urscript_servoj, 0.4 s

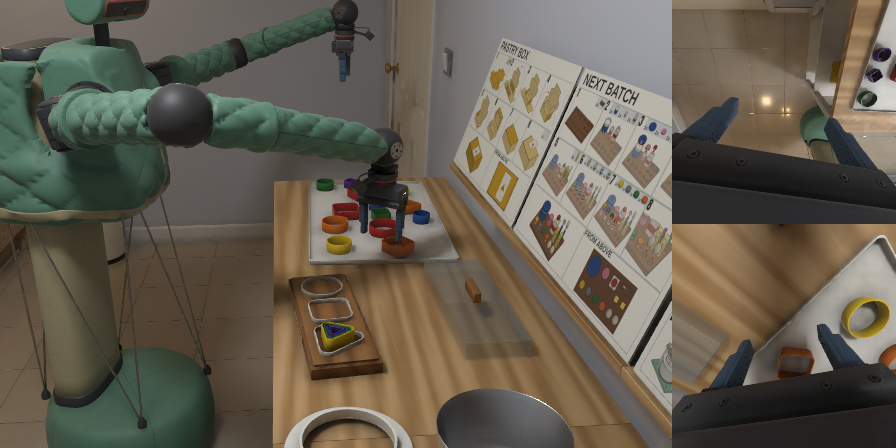R joints 107 43 -117 96 -79 74 -18, 830 -244 91, 0 -1 -100, -92 39 0, 81. L joints 99 82 -78 106 -83 109 -155, 630 609 314, 0 0 -100, 0 -100 0, 110. Torso joints 603. Base. Camera 930 -1704 704, -13 92 -38, 99 14 0
servoj([1.8654, 0.7434, -2.0412, 1.6764, -1.3837, 1.2867, -0.3145]) # right
rq_move(66) # right
servoj([1.7313, 1.4294, -1.3680, 1.8465, -1.4507, 1.9072, -2.7010]) # left
rq_move(0) # left
set_torso([0.603])
set_base([0.000, 0.000, 0.0000])

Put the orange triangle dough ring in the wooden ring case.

servoj([1.8321, 0.5855, -1.9986, 1.6168, -1.3632, 1.2786, -0.3025]) # right
servoj([1.7322, 1.4296, -1.3673, 1.8483, -1.4500, 1.9079, -2.6994]) # left
set_base([0.000, 0.000, -0.0001])
